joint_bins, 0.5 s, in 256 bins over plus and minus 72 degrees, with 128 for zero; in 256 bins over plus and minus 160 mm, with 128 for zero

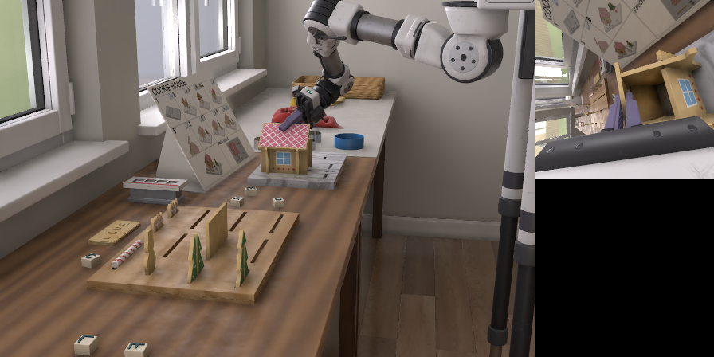R joints 20 104 126 86 103 107 -84, 698 -318 136, 58 62 -52, 1 -64 -77, 7. Torso joints 651. Base. Camera 327 1552 511, 21 -94 -26, -98 -22 0

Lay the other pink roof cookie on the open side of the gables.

128 128 128 128 128 128 128 36 128 128 128 128
